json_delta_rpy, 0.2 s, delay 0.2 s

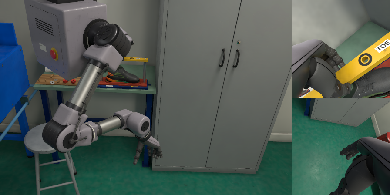R 142 -299 848, -28 -9 -96, 96 6 -29, 96, tips 15 -12 123, 26 105 124, 5 106 125, -16 106 122, -40 102 103. L 622 393 983, -3 2 -100, -73 -68 0, 31, tips 15 -24 124, 23 -70 125, 5 -70 125, -12 -43 56, -28 -40 50. Base. Camera -503 -903 1691, 63 59 -51, 70 -71 4

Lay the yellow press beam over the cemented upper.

{"left": {"position": {"x": -0.5, "y": -0.4, "z": -4.4}, "grip": 0.17}}
